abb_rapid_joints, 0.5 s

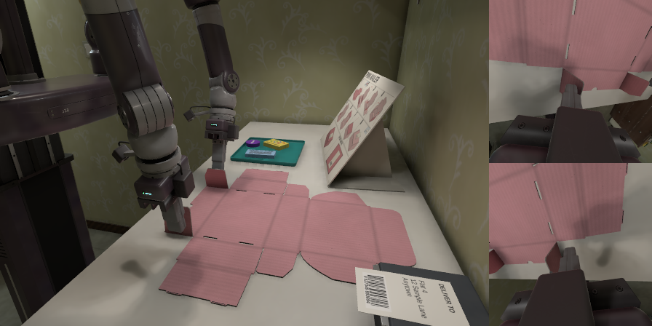R joints -2 26 53 88 40 17 -36, 386 -138 61, -1 19 -98, -2 -98 -19, 0. L joints 4 20 64 84 58 24 -60, 366 128 61, 0 -35 -94, -1 -94 35, 0. Torso joints 814. Base. Camera 647 -552 365, -27 89 -37, 96 28 -3
T_ROB_R: MoveAbsJ [-1.7,25.9,53.0,88.0,40.0,17.1,-35.9], vmax, fine, tool0;
T_ROB_R: g_MoveTo 0.0;
T_ROB_L: MoveAbsJ [3.6,19.8,64.2,84.0,58.4,24.4,-60.1], vmax, fine, tool0;
T_ROB_L: g_MoveTo 0.0;
Set_torso [813.5];
Set_base [0.0,0.0,0.0];

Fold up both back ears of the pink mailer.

T_ROB_R: MoveAbsJ [-1.4,44.2,32.9,80.5,13.9,23.1,-10.3], vmax, fine, tool0;
T_ROB_R: g_MoveTo 0.1;
T_ROB_L: MoveAbsJ [4.7,37.9,37.4,88.3,24.7,18.4,-28.6], vmax, fine, tool0;
T_ROB_L: g_MoveTo 0.5;
Set_base [-0.1,-0.1,0.0];
